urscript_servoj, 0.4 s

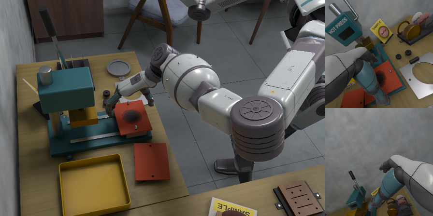R joints 59 29 -9 124 55 -64 63, 717 -92 431, 22 89 -41, 96 -12 25, 119, tips 21 -14 152, 30 130 154, 6 130 155. L joints 114 58 -109 126 -141 75 -84, 643 229 88, -1 0 -100, -96 -27 1, 119, tips 22 19 149, 30 -133 152, 6 -135 152. Torso joints 456. Camera 621 1085 1017, -7 -68 -73, -100 1 9
servoj([1.0363, 0.5037, -0.1498, 2.1599, 0.9613, -1.1217, 1.1054]) # right
rq_move(0) # right
set_thumb([0.021, -0.014, 0.152]) # right
set_index([0.030, 0.130, 0.154]) # right
set_middle([0.006, 0.130, 0.155]) # right
servoj([1.9963, 1.0165, -1.9070, 2.1972, -2.4559, 1.3060, -1.4705]) # left
rq_move(0) # left
set_thumb([0.022, 0.019, 0.149]) # left
set_index([0.030, -0.133, 0.152]) # left
set_middle([0.006, -0.135, 0.152]) # left
set_torso([0.456])

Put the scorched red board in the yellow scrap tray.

servoj([1.0361, 0.5040, -0.1494, 2.1608, 0.9614, -1.1219, 1.1058]) # right
servoj([1.9375, 1.0025, -1.9190, 2.1705, -2.5289, 1.2868, -1.4262]) # left
set_thumb([0.022, 0.018, 0.149]) # left
set_index([0.030, -0.137, 0.150]) # left
